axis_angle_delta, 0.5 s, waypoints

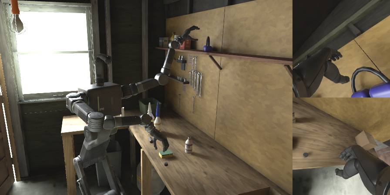R 522 117 208, 0 0 -100, 82 57 0, 38, tips 15 20 124, 21 74 125, 4 73 125, -12 74 122, -27 75 109. L 276 794 936, 49 87 -8, -4 -7 -100, 74, tips 15 -2 125, 21 -91 126, 4 -91 126, -12 -92 122, -27 -90 109. Camera 1466 -856 904, -72 65 -25, 67 74 0

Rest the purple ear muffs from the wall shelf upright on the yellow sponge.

right position: 0.0 0.0 0.0; gripper: 3.9; thumb: 0.0 -0.1 0.0; index: 0.0 0.0 0.0; middle: 0.0 0.0 0.0; ring: 0.0 0.0 0.0; little: 0.1 -0.1 0.0
left position: 4.8 4.2 -2.3; rotation: -0.02 0.02 -1.00 8.7; gripper: 4.9; thumb: 0.0 -1.3 0.0; index: 0.0 1.4 0.0; middle: 0.0 1.5 0.0; ring: 0.0 1.4 0.0; little: -0.1 1.1 0.0
